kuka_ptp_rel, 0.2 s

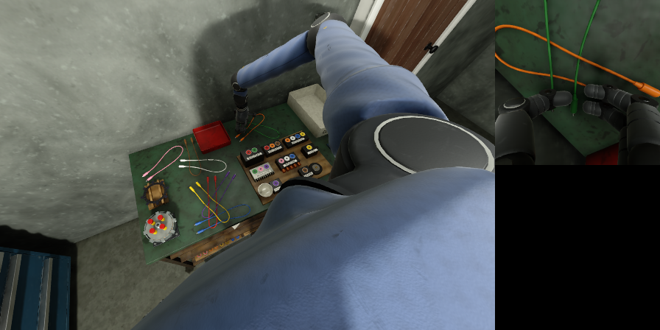R joints 79 50 -121 75 -50 -6 -4, 786 -575 825, 8 -12 -99, -52 84 -14, 17, tips 0 -20 157, 15 19 158, -15 20 159. Torso joints 941. Base. Head -39 58. Camera 111 -53 1742, 41 -33 -85, -63 -77 0

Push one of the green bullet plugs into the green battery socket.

PTP_REL {A1 -0.09, A2 -0.04, A3 0.01, A4 -0.02, A5 0.06, A6 -0.03, A7 0.02}
GRIP(12.1)
SET_thumb({thumb_x 0.0, thumb_y 0.3, thumb_z 0.0})
SET_index({index_x 0.0, index_y -1.9, index_z -0.2})
SET_middle({middle_x 0.0, middle_y -1.6, middle_z 0.1})
